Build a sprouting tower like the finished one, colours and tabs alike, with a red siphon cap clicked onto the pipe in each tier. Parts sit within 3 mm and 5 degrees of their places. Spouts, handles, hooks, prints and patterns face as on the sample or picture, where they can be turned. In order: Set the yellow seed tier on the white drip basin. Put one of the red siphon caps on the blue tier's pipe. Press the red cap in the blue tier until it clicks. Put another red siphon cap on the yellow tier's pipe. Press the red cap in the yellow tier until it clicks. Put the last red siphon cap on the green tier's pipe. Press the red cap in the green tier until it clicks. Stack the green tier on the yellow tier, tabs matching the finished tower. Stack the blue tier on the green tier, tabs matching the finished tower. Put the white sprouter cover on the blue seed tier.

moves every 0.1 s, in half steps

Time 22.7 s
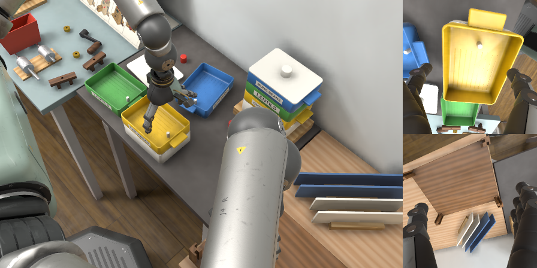C557 R530680318500600501455500589126t500425645i523574647m500574647r477574647e505592250 L481723413498600500436498424112t500566645i523398629m500436647r477398630e438606454

L504490559501472498500t500492500m500511500
L505492563500470500500t500494500m500511500
L505492563500470500500t500494500m500511500e473514524
L505494563501470498500t500494500m500511500e475522526
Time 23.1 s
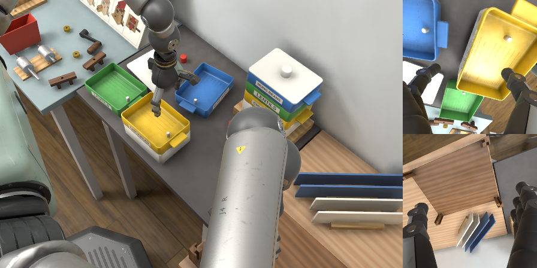C557 R530680318500600500455500589126t500425645i523574647m500574647r477574647e505592249 L483721427498600499454499411091t500558645i523397629m500449647r477398630e431607459

L505498563503468500500t500493500m500511500e477520523
L505502563502470501500t500492499m500511499e483524520
L505504563500470500500t500491500m500511500e480532523
L505504563501470498500t500491500m500512500e484528518
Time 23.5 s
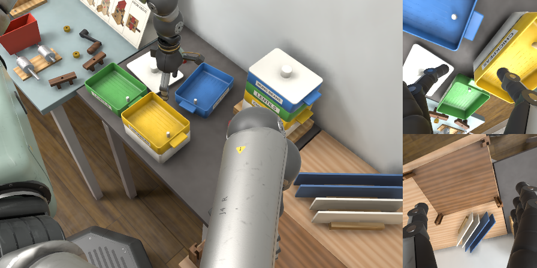C557 R530680318500600500455500589126t500425645i523574647m500574647r477574647e505592249 L485721441498600500476499403071t500550645i523397629m500462647r477398630e425612465

L505506563501470498500t500491500m500512500
L507506565501470498500t500491500m500505500
L507508562501470498500t500491500m500505500
L505510563500468500500t500491500m500503500
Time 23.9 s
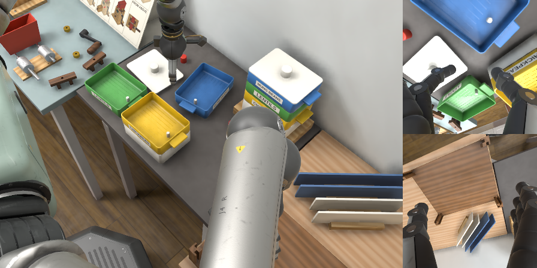C557 R530680318500600500455500589126t500425645i523574647m500574647r477574647e505592249 L487723455499600500499500400052t500541645i523397629m500471647r477398630e422616468

L507510562500470500500t500489500
L507512562503470500500t500488500m500502500e503530505
L505514561503470500500t500496499i500501501m500508498r500500499e502538507
L505516563501468498500i500499500m500501500r500499499e510528501
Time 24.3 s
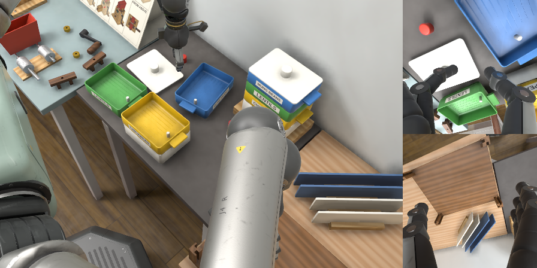C557 R530680318500600500455500589126t500425645i523574647m500574647r477574647e505592249 L489726469499600500523500403037t500530645i523398629m500475646r477399631e422622469

L505518563501468498500t500498499e517522496
L507518562501470498500t500496500
L507520562501470498500i500501501r500497497
L507520559501472498500i500500499m500499500r500497497
